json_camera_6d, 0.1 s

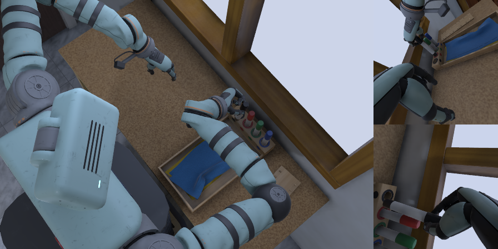R 163 -50 1261, 69 37 62, 23 -93 30, 7, tips 13 26 104, 13 54 105, 6 38 53. L -72 -148 1301, 0 33 94, -95 -29 10, 37, tips 12 -6 105, 13 -73 106, 5 -36 62. Base. Camera 1352, 0 -33 -94
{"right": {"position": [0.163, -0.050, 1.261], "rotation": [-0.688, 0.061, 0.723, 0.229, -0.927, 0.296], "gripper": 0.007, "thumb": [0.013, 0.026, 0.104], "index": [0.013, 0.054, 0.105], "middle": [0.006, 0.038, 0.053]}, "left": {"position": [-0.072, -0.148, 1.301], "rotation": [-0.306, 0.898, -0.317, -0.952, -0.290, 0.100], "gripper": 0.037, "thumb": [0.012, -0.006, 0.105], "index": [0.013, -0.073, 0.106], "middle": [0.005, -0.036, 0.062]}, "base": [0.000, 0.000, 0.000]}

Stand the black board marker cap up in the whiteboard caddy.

{"right": {"position": [0.164, -0.068, 1.273], "rotation": [-0.642, 0.119, 0.758, 0.203, -0.926, 0.318], "gripper": 0.000, "thumb": [0.014, 0.035, 0.101], "index": [0.015, 0.046, 0.102], "middle": [0.006, 0.038, 0.053]}, "left": {"position": [-0.072, -0.147, 1.301], "rotation": [-0.307, 0.898, -0.316, -0.952, -0.290, 0.100], "gripper": 0.037, "thumb": [0.013, -0.006, 0.105], "index": [0.013, -0.073, 0.106], "middle": [0.006, -0.036, 0.063]}, "base": [0.000, 0.000, 0.000]}
